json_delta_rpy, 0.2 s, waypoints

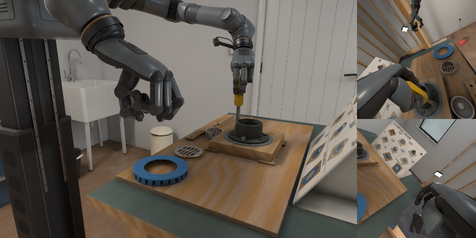R 481 -203 204, 1 0 -100, 99 16 1, 9, tips 17 29 107, 25 64 109, 6 44 75, -13 40 67. L 525 273 193, 0 -1 -100, -33 94 0, 18, tips 17 -30 123, 25 -62 123, 6 -67 124, -14 -43 56. Base. Camera 690 -535 319, -41 87 -27, 91 42 0

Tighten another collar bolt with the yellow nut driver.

{"right": {"position": {"x": 0.4, "y": -0.1, "z": -0.2}, "thumb": {"thumb_x": -0.1, "thumb_y": 0.0, "thumb_z": -0.1}, "index": {"index_x": 0.1, "index_y": 0.1, "index_z": 0.2}, "middle": {"middle_x": 0.0, "middle_y": 0.0, "middle_z": 0.1}, "ring": {"ring_x": 0.0, "ring_y": 0.0, "ring_z": 0.1}}, "left": {"position": {"x": -0.8, "y": 0.5, "z": -0.1}, "rotation": {"roll": 0.2, "pitch": 0.1, "yaw": -25.5}, "grip": 0.04, "thumb": {"thumb_x": 3.1, "thumb_y": -27.7, "thumb_z": -11.0}, "index": {"index_x": -1.0, "index_y": 11.5, "index_z": -3.9}, "middle": {"middle_x": 0.0, "middle_y": 17.8, "middle_z": -7.9}, "ring": {"ring_x": 0.1, "ring_y": 0.0, "ring_z": -0.1}}, "base": {"forward": 0.1, "left": 0.0, "turn_left": 0.0}}
